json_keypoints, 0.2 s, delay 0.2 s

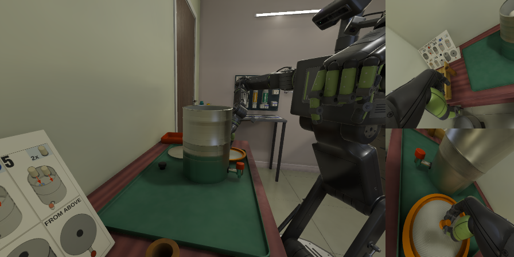R 345 -274 41, 0 -1 -100, 94 34 0, 10, tips 15 32 124, 24 58 125, 7 57 126, -10 43 56, -22 42 51. L 444 295 316, 0 0 -100, -98 18 0, 40, tips 15 -9 124, 14 -85 126, 6 -43 74, -10 -40 66, -21 -39 60. Base. Camera 766 503 359, -28 -93 -23, -96 28 1
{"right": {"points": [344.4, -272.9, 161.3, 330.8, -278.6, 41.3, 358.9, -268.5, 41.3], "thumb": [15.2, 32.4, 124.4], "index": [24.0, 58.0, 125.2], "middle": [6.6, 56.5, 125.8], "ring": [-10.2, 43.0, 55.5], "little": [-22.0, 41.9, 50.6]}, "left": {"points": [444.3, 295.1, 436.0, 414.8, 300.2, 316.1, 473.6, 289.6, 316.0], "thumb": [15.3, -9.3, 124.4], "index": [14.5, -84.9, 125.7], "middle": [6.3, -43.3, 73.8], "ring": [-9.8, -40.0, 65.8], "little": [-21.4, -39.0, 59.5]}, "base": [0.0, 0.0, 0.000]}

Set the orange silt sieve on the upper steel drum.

{"right": {"points": [356.7, -287.6, 232.5, 347.9, -291.8, 112.5, 366.6, -284.7, 112.5], "thumb": [17.2, 51.4, 117.4], "index": [22.0, 50.0, 122.2], "middle": [5.6, 46.5, 120.8], "ring": [-10.6, 43.5, 55.3], "little": [-21.6, 42.0, 50.3]}, "left": {"points": [444.0, 295.2, 436.1, 414.6, 300.3, 316.1, 473.3, 289.7, 316.1], "thumb": [16.1, -9.4, 124.4], "index": [14.5, -85.2, 125.6], "middle": [6.3, -43.2, 73.9], "ring": [-9.9, -39.9, 65.8], "little": [-20.7, -39.0, 58.8]}, "base": [0.0, -0.1, 0.000]}
